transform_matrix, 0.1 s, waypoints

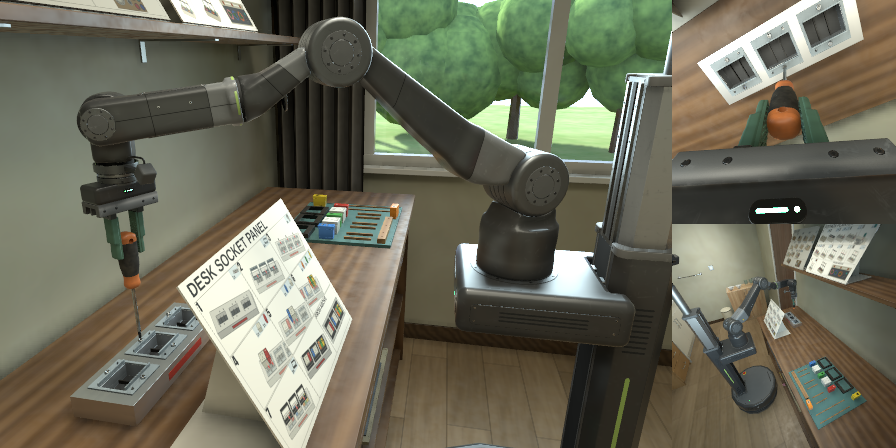R 736 266 226, 0 0 -100, 36 93 0, 31. Base. Camera 216 979 541, 20 -93 -32, -98 -21 0
matrix: -0.931 0.365 0.000 0.736 0.365 0.931 0.003 0.266 0.001 0.003 -1.000 0.226; gripper: 0.031
base: 0.000 0.000 0.000

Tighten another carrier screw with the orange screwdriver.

matrix: -0.938 -0.347 -0.003 0.737 -0.347 0.938 0.001 0.266 0.003 0.002 -1.000 0.226; gripper: 0.021
